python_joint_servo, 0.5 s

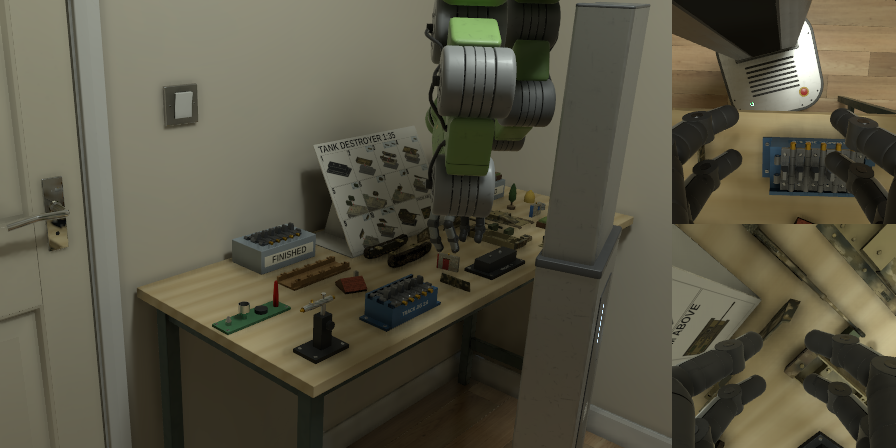R joints 60 -19 66 58 132 132 -136, 282 -541 136, 0 0 -100, -89 -46 0, 29, tips 18 -22 146, 18 23 147, -18 22 147, -18 -22 147. L joints -66 -68 70 105 73 -152 27, 110 36 172, -19 5 -98, 26 97 0, 65, tips 18 40 147, 18 -40 147, -18 -40 147, -18 41 147. Torso joints 806. Base. Camera -281 1338 658, 43 -84 -33, -88 -47 3
right.servo_j([1.041, -0.328, 1.144, 1.017, 2.296, 2.310, -2.370])
right.gripper.move(0.029)
right.move_thumb(0.018, -0.022, 0.146)
right.move_index(0.018, 0.023, 0.147)
right.move_middle(-0.018, 0.022, 0.147)
right.move_ring(-0.018, -0.022, 0.147)
left.servo_j([-1.152, -1.181, 1.220, 1.837, 1.269, -2.645, 0.478])
left.gripper.move(0.065)
left.move_thumb(0.018, 0.040, 0.147)
left.move_index(0.018, -0.040, 0.147)
left.move_middle(-0.018, -0.040, 0.147)
left.move_ring(-0.018, 0.041, 0.147)
torso.move(0.806)
base.move(0.000, 0.000, 0.000)

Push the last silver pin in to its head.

right.servo_j([1.041, -0.329, 1.145, 1.018, 2.297, 2.310, -2.369])
right.move_thumb(0.018, -0.023, 0.146)
right.move_middle(-0.018, 0.023, 0.147)
left.servo_j([-1.205, -1.180, 1.193, 1.900, 1.275, -2.680, 0.556])
left.gripper.move(0.066)
left.move_thumb(0.018, 0.041, 0.147)
left.move_index(0.018, -0.041, 0.147)
left.move_middle(-0.018, -0.041, 0.147)
